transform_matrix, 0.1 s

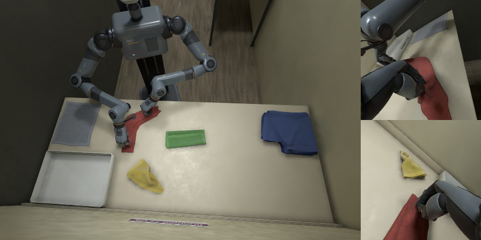R 597 -236 56, 1 1 -100, 97 -25 1, 0, tips 16 50 118, 24 54 124, 6 55 123, -13 51 121. L 414 -73 55, 0 0 -100, -34 94 0, 0, tips 17 -48 120, 25 -61 126, 6 -51 123, -13 -49 121. Base. Camera 1009 54 1196, -38 5 -92, 22 97 -4
right matrix: 0.248 0.969 0.011 0.597 0.969 -0.249 0.006 -0.236 0.008 0.009 -1.000 0.056; gripper: 0.000; thumb: 0.016 0.050 0.118; index: 0.024 0.054 0.124; middle: 0.006 0.055 0.123; ring: -0.013 0.051 0.121
left matrix: -0.939 -0.344 -0.001 0.414 -0.344 0.939 -0.005 -0.073 0.003 -0.004 -1.000 0.055; gripper: 0.000; thumb: 0.017 -0.048 0.120; index: 0.025 -0.061 0.126; middle: 0.006 -0.051 0.123; ring: -0.013 -0.049 0.121
base: 0.000 0.000 0.000

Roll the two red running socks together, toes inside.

right matrix: 0.248 0.969 0.013 0.603 0.969 -0.248 0.006 -0.230 0.009 0.011 -1.000 0.043; thumb: 0.022 0.070 0.106; index: 0.022 0.036 0.115; middle: 0.006 0.047 0.119; ring: -0.013 0.052 0.121
left matrix: -0.939 -0.345 -0.001 0.420 -0.345 0.939 -0.004 -0.067 0.002 -0.003 -1.000 0.042; thumb: 0.022 -0.073 0.106; index: 0.023 -0.034 0.114; middle: 0.006 -0.044 0.119
